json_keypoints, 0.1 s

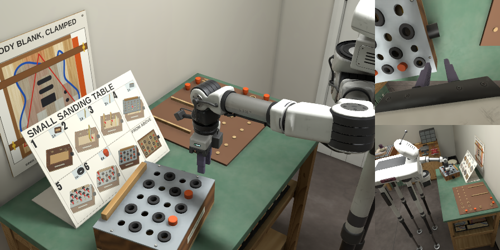R 516 323 979, 1 1 -100, 20 -98 -1, 33. Base. Camera 19 1117 1758, 47 -68 -57, -82 -57 0
{"arm": {"points": [515.4, 322.1, 1099.1, 510.8, 349.1, 979.3, 521.4, 297.3, 978.9]}, "base": [0.0, 0.0, 0.000]}

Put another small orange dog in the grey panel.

{"arm": {"points": [522.7, 268.4, 1094.3, 518.2, 294.8, 974.3, 528.8, 242.9, 974.2]}}
